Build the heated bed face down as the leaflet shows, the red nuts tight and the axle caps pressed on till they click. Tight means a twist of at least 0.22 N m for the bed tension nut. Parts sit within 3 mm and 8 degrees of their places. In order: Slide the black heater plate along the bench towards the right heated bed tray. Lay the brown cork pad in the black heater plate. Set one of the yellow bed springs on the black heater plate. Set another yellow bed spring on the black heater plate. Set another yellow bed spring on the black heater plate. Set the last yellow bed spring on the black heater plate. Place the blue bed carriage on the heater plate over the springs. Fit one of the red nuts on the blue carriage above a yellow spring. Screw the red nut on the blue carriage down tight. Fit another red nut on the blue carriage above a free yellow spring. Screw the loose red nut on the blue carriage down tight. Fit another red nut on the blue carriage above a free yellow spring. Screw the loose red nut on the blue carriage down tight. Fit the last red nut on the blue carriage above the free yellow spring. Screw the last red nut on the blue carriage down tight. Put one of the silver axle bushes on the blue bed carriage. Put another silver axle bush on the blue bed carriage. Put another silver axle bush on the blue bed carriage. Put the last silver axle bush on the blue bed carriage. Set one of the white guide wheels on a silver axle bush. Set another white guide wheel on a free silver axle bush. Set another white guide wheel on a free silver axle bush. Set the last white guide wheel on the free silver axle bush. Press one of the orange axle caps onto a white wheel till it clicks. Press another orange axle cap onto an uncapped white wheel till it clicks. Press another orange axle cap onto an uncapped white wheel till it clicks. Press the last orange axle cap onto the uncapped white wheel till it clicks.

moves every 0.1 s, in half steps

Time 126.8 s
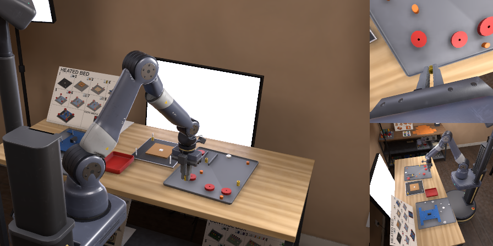C525 R511732621500600500587500451011e467609589

R500438566
R499466590
R498488600
R500498604
R500500606
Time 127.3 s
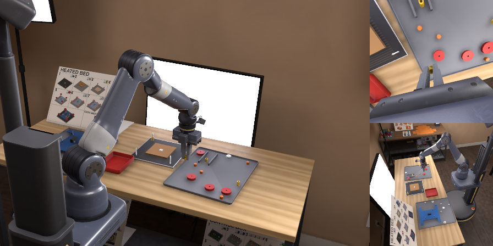C525 R511724645500600499587500451011e465612598

R500500606
R498500606
R498500604
R500498602
R500498602
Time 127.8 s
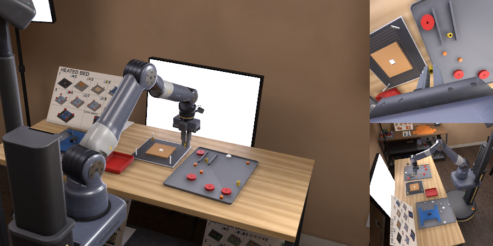C525 R511724674500600500587500451011e466626614

R500500604
R498500602
R500500600
R499506586
R500520564
